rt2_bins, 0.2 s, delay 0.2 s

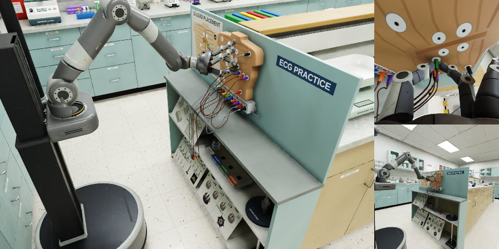R 830 -65 1051, 87 -49 -9, -10 -34 94, 8, tips 0 -16 175, 30 124 157, 0 15 178, -30 127 155. Base. Camera 135 -1157 1580, 32 77 -56, 92 -39 -2

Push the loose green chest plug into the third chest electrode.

0 106 141 128 126 131 130 219 128 125 129 128 128 128 128 131 128 128 128 128 128 128 128
